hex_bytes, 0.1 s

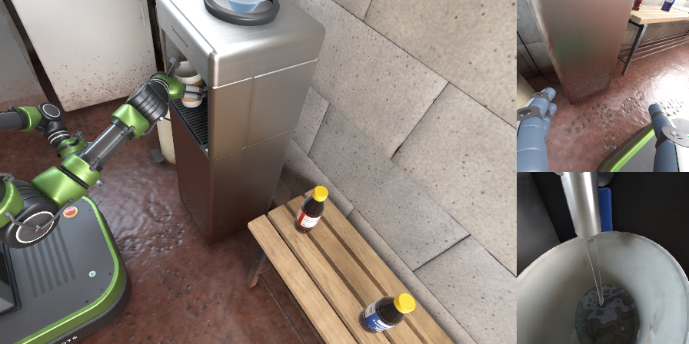R -100 594 778, 67 33 67, 71 0 -71, 33, tips 0 -26 145, 12 24 146, -12 23 146. L -406 889 660, 83 55 -5, -4 -4 -100, 126, tips 0 75 145, 12 -74 147, -12 -74 147. Camera 1335, 11 79 61, 99 -14 0

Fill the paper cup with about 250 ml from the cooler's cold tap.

800800800800800800DB5800800800800800800800800800800800800800800800000800800800800800800800800800
